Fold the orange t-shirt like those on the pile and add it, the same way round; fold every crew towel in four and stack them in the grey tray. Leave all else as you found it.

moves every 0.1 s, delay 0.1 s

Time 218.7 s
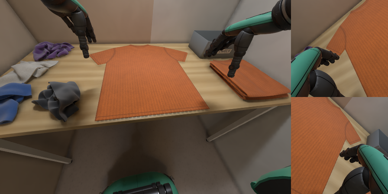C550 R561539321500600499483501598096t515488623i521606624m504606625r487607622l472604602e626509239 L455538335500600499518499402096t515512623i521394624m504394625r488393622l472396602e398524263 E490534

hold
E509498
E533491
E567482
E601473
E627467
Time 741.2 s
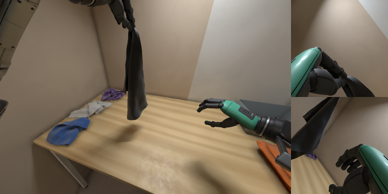C531 R559567322456571555456429556040t515519624i521574625m504575625r487575622l472577610e623515219 L488492352530571564470571436000t514460624i522449626m506452625r488453622l472451609e404534285 E500524

B474458443
B476461447
B478465452
B481469458
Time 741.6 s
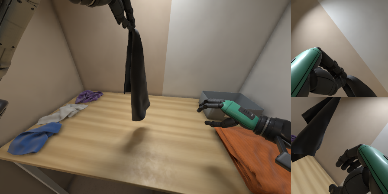C531 R559567322456571555456429556040t515519624i521574625m504575625r487575622l472577610e623515218 L489492352529571564470571436000t514460624i522449626m506451625r488453622l472451609e404534285 E500524

B485474465
B489480474
B492487483
hold
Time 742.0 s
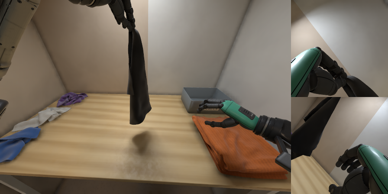C531 R559567322456571555456429556040t515519624i521574625m504575625r487575622l472577610e624515217 L489492352529571564470571436000t514460624i522449626m506451625r488453622l472451609e406534286 E500524

hold
hold
hold
hold
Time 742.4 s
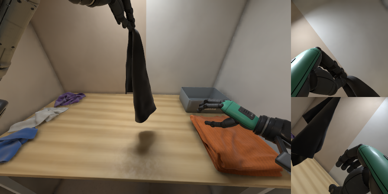C531 R559567322456571555456430556040t515519624i521574625m504575625r487575622l472577610e626515215 L488492352530571564470571436000t514460624i522449626m506451625r488453622l472451609e408534286 E500524

hold
hold
hold
hold
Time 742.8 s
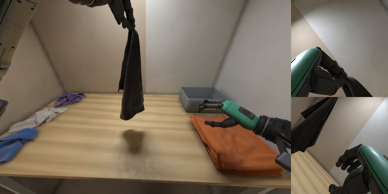C531 R559567322456571555456429556040t515519624i521574625m504575625r487575622l472577610e625515215 L488492352530571564470571436000t514460624i522449626m506451625r488453622l472451609e408534286 E500524

hold
hold
hold
hold
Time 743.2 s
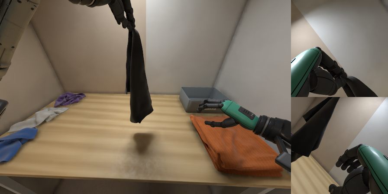C531 R559567322456571555456429556040t515519624i521574625m504575625r487575622l472577610e625515215 L488492352530571564470571436000t514460624i522449626m506451625r488453622l472451609e408534286 E500524

hold
hold
hold
hold
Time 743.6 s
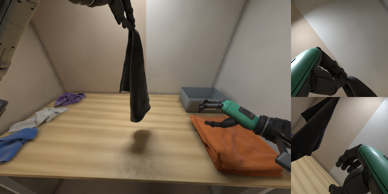C531 R559567322456571555456429556040t515519624i521574625m504575625r487575622l472577610e625515215 L488492352530571564470571436000t514460624i522449626m506451625r488453622l472451609e408534286 E500524

R500500500500500501500t500497500i500503500m500502500r500503500l500503500
R499500501499500502500 L499499500500501500500
R498500502497500503500r500502500 L499499500500503500500
R497500503496501504500 L498498500500504500500
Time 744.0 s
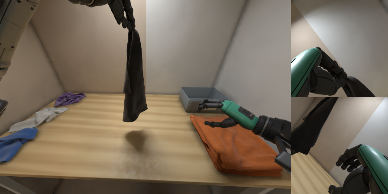C531 R559567322455571555457429556044t515517624i521576625m504577625r487578622l472579610e625516215 L488492352530571564470571436000t514460624i522449626m506451625r488453622l472451609e408534286 E500524

R495501504495501506500 L498499499500505501500
R494501505494501508500 L498498499500506501500
R493501506492501509500 L498497499499508501500
R493501507491501511500 L497497499499509500500
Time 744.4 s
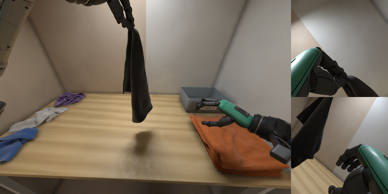C531 R557567324449570550465430562045t515516624i521577625m504577625r487578622l472579610e626518218 L488491351534571561464570439000t514460624i522449626m506451625r488453622l472451609e407534285 E500524

R492502508490501512500 L496496499500510500500
R491502509490501513500 L496497500500511501500
R490502509489502513500 L496496500499511501500
R491502509489502513500 L496497500499511501500
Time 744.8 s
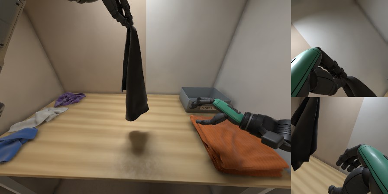C531 R553568327437567540477435573045t515516624i521577625m504577625r487578622l472579610e628522223 L487490351542572555455569444000t513460624i522449626m506451625r488453622l472451609e406535285 E500524

R491502509489502513500 L496496499500511500500
R491503509490501513500 L497497499500511500500
R490503509490501513500 L497496499499511501500
R490503508489501513500 L497497500499511501500
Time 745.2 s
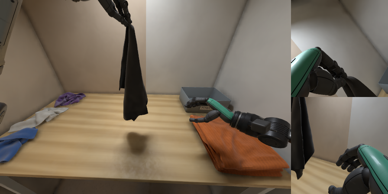C531 R549569330428561533489443581045t515516624i521577625m504577625r487578622l472579610e629529228 L486489351549573549447569450000t513460624i522449626m506451625r488453622l472451609e406536285 E500524

R491502508489502513500 L496496500499510501500
R492503508490502513500 L496497499499510501500
R493502507491502511500 L497496499500509500500
R494502507492501509500 L498497499500508500500
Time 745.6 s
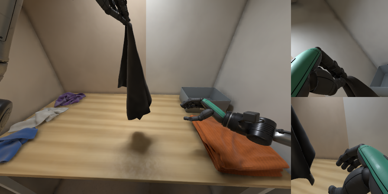C531 R544570333417550525501457590045t515516624i521577625m504577625r487578622l472579610e630539231 L484487350555574539438567458000t513460624i522450626m506451625r488453622l472451609e409536286 E500524

R493502507493501508500e500506506 L498499501499507501500e503496501
R492500509492501510500 L498495500500508501500
R490502507490501513500 L496493497500509500500
R488509507487502516500e493471531 L497500497499510501500
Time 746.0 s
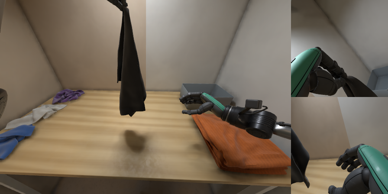C532 R542565333413544522506466594045t515516624i521577625m504577625r487578622l472579610e629537232 L484482348558575532434566466000t513460624i522450626m506450626r488453622l472451609e411530286 E500524

R486506511487502517500e488459538 L497497500499510501500
R489503511489502514500 L497497502499510501500e513491503
R492506508490502512500 L496501502499510501500
R493506507491501511500 L498500501499509501500
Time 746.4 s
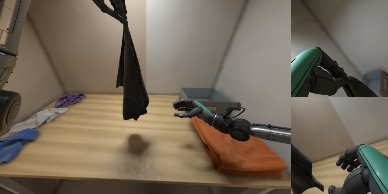C531 R537572339405528518514484598045t515516624i521577625m504577625r487578622l472579610e626529247 L482486350561576523429565474000t513460624i522450626m506450626r488453622l472451609e414532289 E500524

R493501506492501510500 L500495499500508500500
R494501504493501507500 L499497499500506500500
R496501502495501506500 L498498498500505501500m500513492
R497500502497501504500 L498498499500503501500
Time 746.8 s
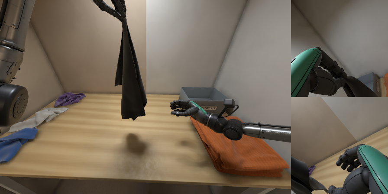C531 R534573341403517516516497599045t515516624i521577625m504577625r487578622l472579610e623527252 L482485349563576516426565482000t513460624i522450626m505450626r488453622l472451609e418529291 E500524

R498500501498500503500 L500499500500502500500
R499500501499500501500 L500499500
Lt509458475m503512494
hold
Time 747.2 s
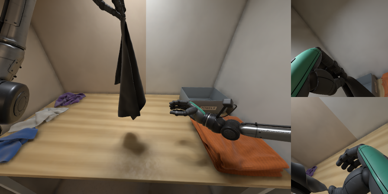C531 R533573342402514516517500599045t515516624i521577625m504577625r487578622l472579610e622527254 L481485349563576514425565484000t512458624i522450626m502451625r488453622l472451609e420528291 E500524

Lm503512493
Lm502513492
hold
hold
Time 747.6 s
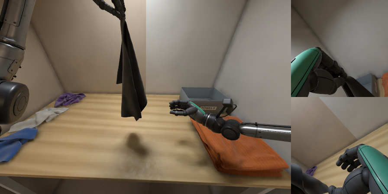C531 R533573342402514517517500599045t515516624i521577625m504577625r487578622l472579610e622527254 L481484349563576514425565484000t512458624i522450626m503451625r488453622l472451609e420528291 E500524

Lm503513493
hold
hold
hold
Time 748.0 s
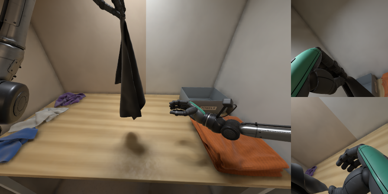C531 R533573342402514517517500599045t515516624i521577625m504577625r487578622l472579610e622527254 L481484349563576514425565484000t512457624i522450626m504451626r488453622l472451609e419528291 E500524

hold
hold
hold
hold
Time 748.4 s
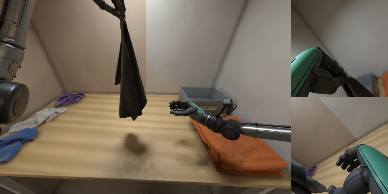C531 R533573342402514517517500599045t515516624i521577625m504577625r487578622l472579610e622527254 L481484349563576514425565484000t512457624i522450626m504451626r488453622l472451609e419528291 E500524

hold
hold
hold
hold
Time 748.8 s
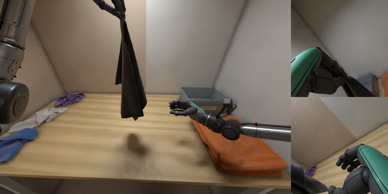C531 R533573342402514517517500599045t515516624i521577625m504577625r487578622l472579610e622527254 L481484349563576514425565484000t512457624i522450626m504451626r488453622l472451609e419528291 E500524

hold
hold
hold
hold
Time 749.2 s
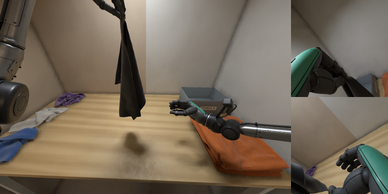C531 R533573342402514517517500599045t515516624i521577625m504577625r487578622l472579610e622527254 L481484349563576514425565484000t512457624i522450626m504451626r488453622l472451609e420528291 E500524

hold
hold
hold
hold
